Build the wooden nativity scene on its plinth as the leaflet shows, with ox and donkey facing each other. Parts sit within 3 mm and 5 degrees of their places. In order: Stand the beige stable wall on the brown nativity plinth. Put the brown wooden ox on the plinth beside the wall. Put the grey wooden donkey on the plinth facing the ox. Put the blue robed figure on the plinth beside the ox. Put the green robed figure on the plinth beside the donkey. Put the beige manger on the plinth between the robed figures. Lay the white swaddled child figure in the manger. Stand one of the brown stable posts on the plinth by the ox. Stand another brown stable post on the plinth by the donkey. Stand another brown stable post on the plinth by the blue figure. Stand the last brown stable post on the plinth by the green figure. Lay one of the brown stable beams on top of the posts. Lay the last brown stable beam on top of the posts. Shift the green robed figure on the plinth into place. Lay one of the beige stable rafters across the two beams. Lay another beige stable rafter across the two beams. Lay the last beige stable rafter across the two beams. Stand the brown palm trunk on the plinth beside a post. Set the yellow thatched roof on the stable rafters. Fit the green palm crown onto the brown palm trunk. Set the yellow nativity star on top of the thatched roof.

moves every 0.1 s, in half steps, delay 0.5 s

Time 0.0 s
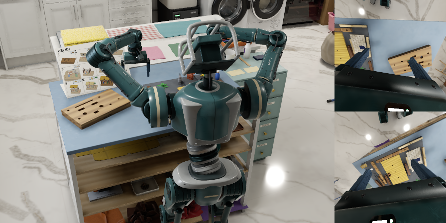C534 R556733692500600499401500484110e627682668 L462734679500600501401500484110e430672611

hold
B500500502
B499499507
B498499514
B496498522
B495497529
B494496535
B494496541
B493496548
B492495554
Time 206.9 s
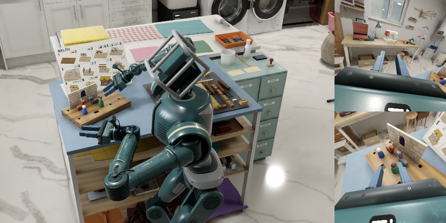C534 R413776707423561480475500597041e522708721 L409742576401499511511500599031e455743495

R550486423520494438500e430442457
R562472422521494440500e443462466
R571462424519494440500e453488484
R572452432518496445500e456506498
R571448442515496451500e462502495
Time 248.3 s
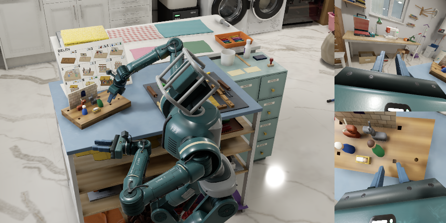C534 R423788712461589523550499587034e511712717 L420762577401499511511500599031e467763497

R539494534510528506500e520510506
R520498516504514501500
hold
R500500500
hold
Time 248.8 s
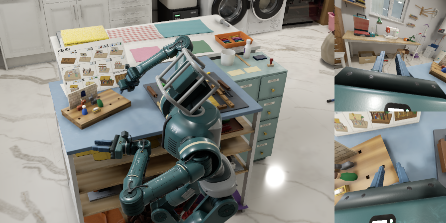C534 R441785733470578555588501548034e524707714 L420761577401499511511500599031e467763497

B499500500
B491501499
B478502499
B463503498
B452504497
B446505497
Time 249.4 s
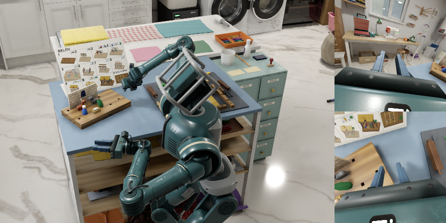C534 R444785735473577558591500542034e524708714 L420762577401500511511500599031e467763497

B444506497
B447505497
B456504497
B468503498
B483502499
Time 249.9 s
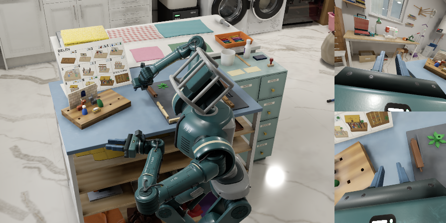C534 R466785737473577559591500541034e546708715 L441762579401499512512500599031e487763499

hold
hold
hold
hold
hold
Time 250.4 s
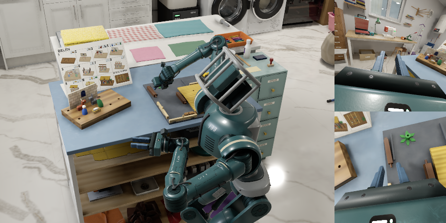C534 R488785739473577559591500541034e567708716 L462761581401499512512500599031e506763500

hold
R497504505
R494508512
R488514519
R483518524
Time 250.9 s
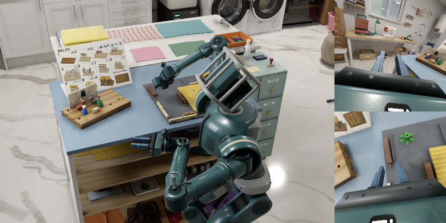C534 R488785739474577559591500541034e568708716 L462762581401499512512500599031e507763500

R482520529
R482520529
R487516522500498500500
R491510512
R496504507
hold
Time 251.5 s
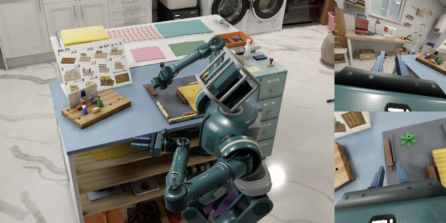C534 R485788743474577559591500541034e565711719 L462762581401500512512500599031e507763500

hold
hold
hold
hold
hold
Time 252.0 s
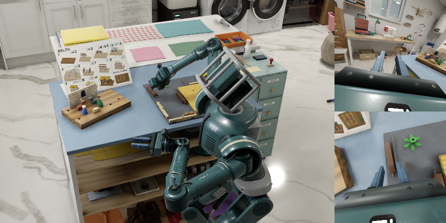C534 R482791748473577558591500541034e563713721 L462762581401499512512500599031e507763500

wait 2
R500506500
R500514500
R500526500
R500534500
R498534500
R498530500
R500524500
R500518500
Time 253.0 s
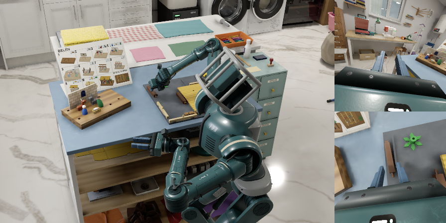C534 R482795748473577558591500541034e562714722 L462762581401499512512500599031e507763500

R500512500
R500508500
hold
hold
hold
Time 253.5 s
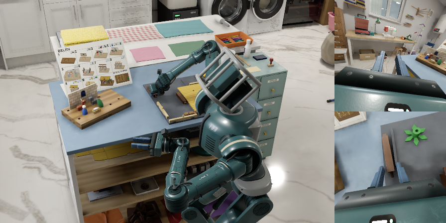C534 R482802748473577558591500541034e559718724 L462762581401499512512500599031e507763500

R500500500500500500466
hold
hold
hold
hold
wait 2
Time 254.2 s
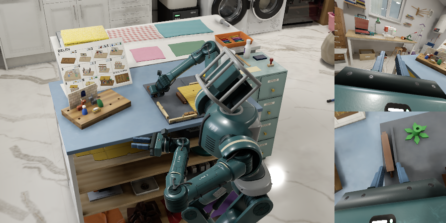C534 R482803748473577558591500541029e558719724 L462762581401499512512500599031e507763500

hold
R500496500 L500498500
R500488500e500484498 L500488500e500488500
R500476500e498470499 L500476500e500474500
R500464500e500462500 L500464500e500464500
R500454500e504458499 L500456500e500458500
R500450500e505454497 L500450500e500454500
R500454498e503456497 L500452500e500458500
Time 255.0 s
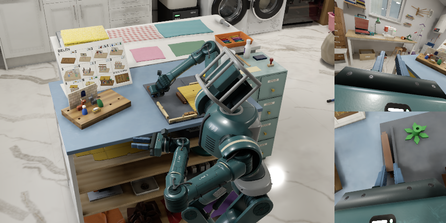C534 R482802748473577558591500541019e558717724 L462761581401500512512500599031e507762500

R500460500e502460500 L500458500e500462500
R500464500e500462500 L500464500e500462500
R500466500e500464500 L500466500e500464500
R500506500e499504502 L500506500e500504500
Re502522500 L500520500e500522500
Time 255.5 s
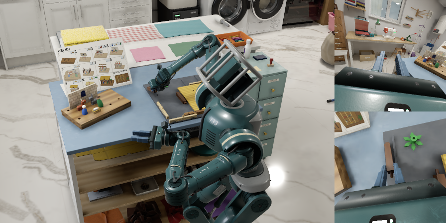C534 R482792748473577558591500541020e559708724 L462751581401499512512500599031e507753500

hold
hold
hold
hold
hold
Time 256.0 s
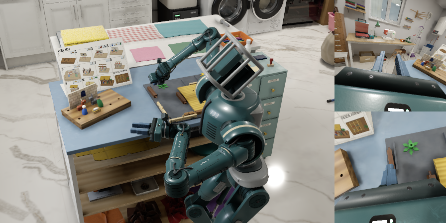C534 R482787748473577558591500541000e559703724 L462746581401500512512500599031e507748500

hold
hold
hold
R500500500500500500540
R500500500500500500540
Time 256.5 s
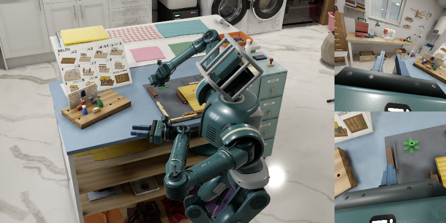C534 R482786748473577558591500541000e559702723 L462745581401499512512500599031e507747500

R500500500500500500540
R500500500500500500540
R500500500500500500540
R500500500500500500532
hold
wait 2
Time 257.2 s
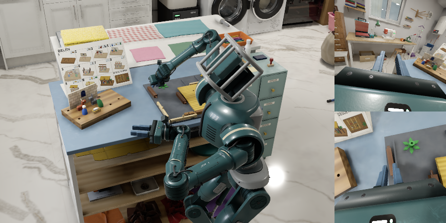C534 R482787748473577558591500541024e559702723 L462745581401499512512500599031e507747500

hold
hold
hold
R501496496500500500474
R503494493
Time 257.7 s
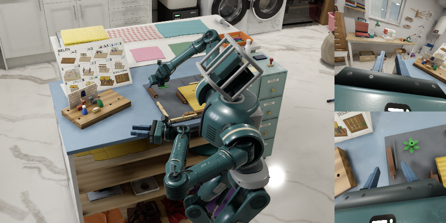C534 R482787748473577558591500541061e559702723 L462745581401499512512500599031e507747500

R502492491
R502494491500502500500
hold
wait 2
R500506500
R500512498
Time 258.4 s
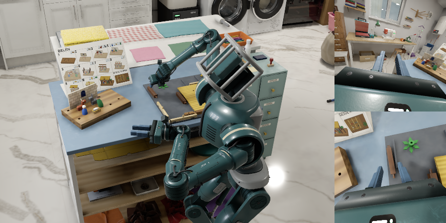C534 R483785746474577559591500541034e560702723 L462745581401499512512500599031e507747500

R500522498
R500526500500502500500
R500522500
R500516498
hold
hold
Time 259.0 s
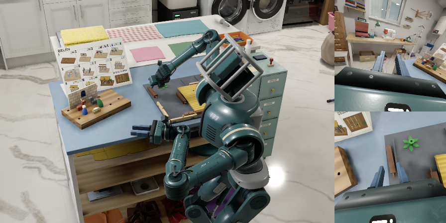C534 R483788746474577559591500541035e558703724 L462745581401499512512500599031e507747500

hold
hold
hold
hold
hold
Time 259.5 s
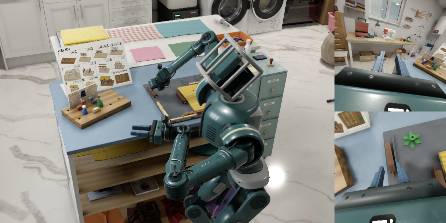C534 R483791745475577559592500540035e557705725 L462745581401499512512500599031e507747500

hold
R500508502
R500516502
R500526502500498500500
R500532502
R500534500
R500532500
R500524500
R500516500
R500510500
R500508500
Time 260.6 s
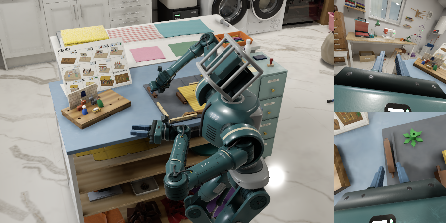C534 R483797746474577559591500541035e555709727 L462745581401499512512500599031e507747500

hold
hold
hold
R500500500500500500466
hold
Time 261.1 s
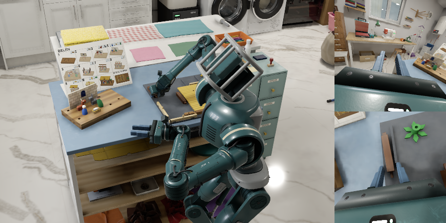C534 R483802746474577559591500541035e553712728 L462745581401499512512500599031e507747500

hold
hold
hold
hold
hold
hold
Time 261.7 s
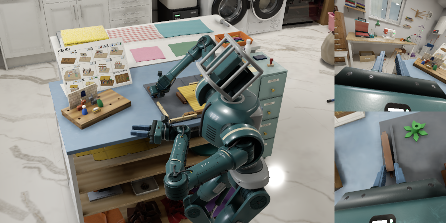C534 R483803746474577559591500540020e553712728 L462745581401499512512500599031e507747500

R500496500 L500496500
R500484500e498482500 L500486500e500486500
R498468500e496466501 L500470500e500468500
R500458500e498456500 L500456500e500456500
R500450500e501452498 L500448500e500452500
R500446500e503450497 L500446500e500452500
R500452500e502454500 L500452500e500454500
R500458500e500458500 L500458500e500456500
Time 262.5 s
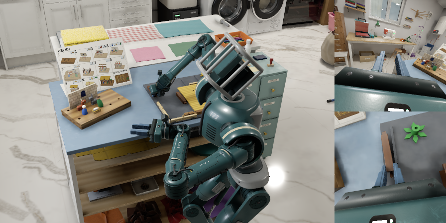C534 R483799746474577559591500541019e553708728 L462741581401499512512500599031e507744500

R500460500e500460500 L500462500e500460500
R500462500e500460500 L500462500e500462500
R500462500e500462500 L500462500e500462500
R500470500e499468502 L500470500e500466500
R500484500e497480503 L500484500e502478500
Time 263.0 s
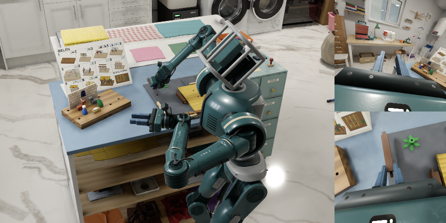C534 R483787746474577559591500541019e553698728 L462729581401499512512500599031e507733500

hold
hold
hold
hold
R499500488495492497500
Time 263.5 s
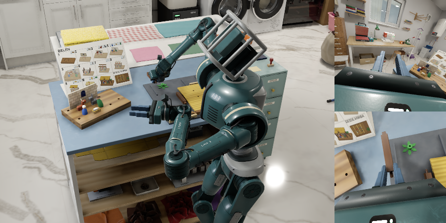C534 R483777746474577559591500541019e553687728 L462719581401499513513500599031e507722500

R498502472488482493500
R497506451480470486500
R497508435473458480500
R506504427467452473500
R518498426468448470500
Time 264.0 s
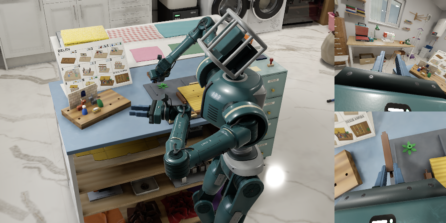C534 R483778746474577558591500541019e553687728 L462719581401500512512500599031e507722500

R533494431472448468500
R546488440473448463500
R557480452476448460500
R565474462480448459500
R573466477486448456500
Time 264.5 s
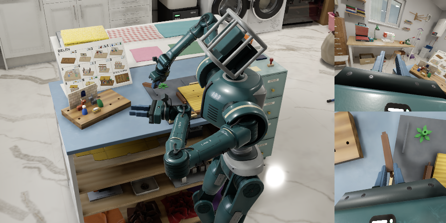C534 R484779728475594525567498574019e554679724 L462719581401499512512500599031e507722500

R578460492490448455500
R578452511495448454500
R576446527499448453500e504484491
R572440543504448454500
R564432555510448455500
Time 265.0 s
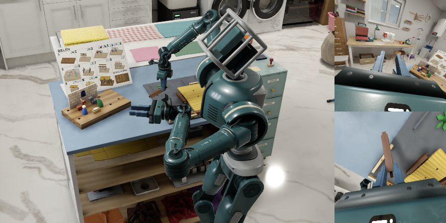C534 R498774717501600502528498596019e558675723 L462719581401499512512500599031e507722500

R552426566514450456500
R542422574517450457500
R528420578520452462500
R518424576521456466500
R509442557517468476500
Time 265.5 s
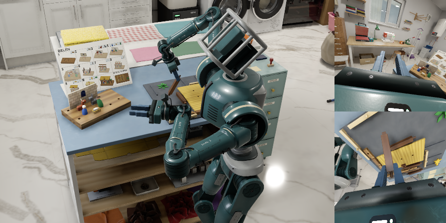C534 R519757724543589514473498596019e560669718 L462719581401499512512500599031e507722500

R505462538510478483500
R501480520506488490500
hold
R500500500
hold
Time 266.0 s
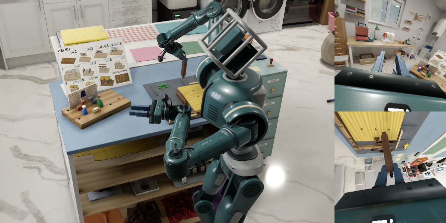C534 R526738744556568548436499577019e559661712 L462719581401499512512500599031e507722500

hold
hold
B502500500
B509501500
B520502500
B531503500
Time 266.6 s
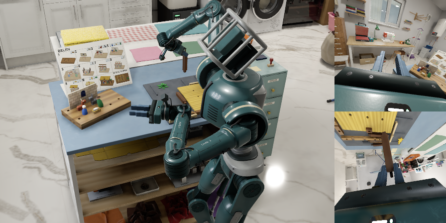C534 R526735746556564553432500573019e558660711 L462719581401499512512500599031e507722500

B540504500
B548505500
B555505500
B560506501
B563506501
B565506500
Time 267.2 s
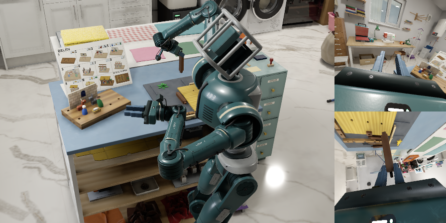C534 R517736744556564552432500573019e546660708 L452719579401499512512500599031e495722497

B566507500
B565507500
B562506500
B557505500
B551505500
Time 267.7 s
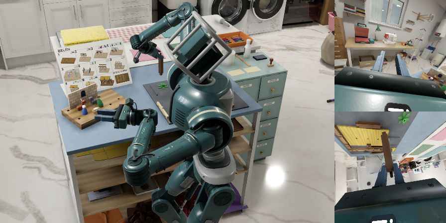C534 R485735736556564553432500573019e514660700 L421719571401500512512500599031e463722489

B544504500
B535504500
B525503500
B515502500
B506500500
